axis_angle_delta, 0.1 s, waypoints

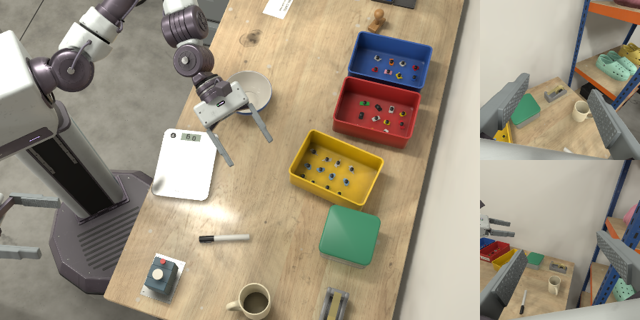R 481 66 1457, 51 86 -8, 82 -45 36, 104. L 459 482 1319, 94 9 -32, 5 -99 -15, 86. Camera 947 311 2401, -40 12 -91, 44 89 -8

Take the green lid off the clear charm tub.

right position: 0.1 0.0 0.0
left position: 2.2 2.4 -4.2; rotation: 0.89 0.44 0.12 8.1; gripper: 4.6
